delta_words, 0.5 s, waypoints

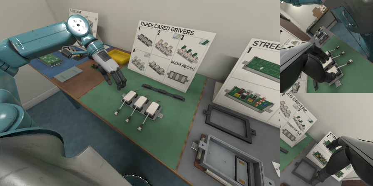R 314 76 190, 0 100 0, 56 0 83, 96, tips 15 -12 123, 21 106 124, 4 106 125. L -108 287 309, 9 99 -6, -83 11 55, 44, tips 15 -17 124, 21 -76 125, 4 -76 125. Base. Camera 409, 0 74 67, 100 0 0

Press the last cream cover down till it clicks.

done
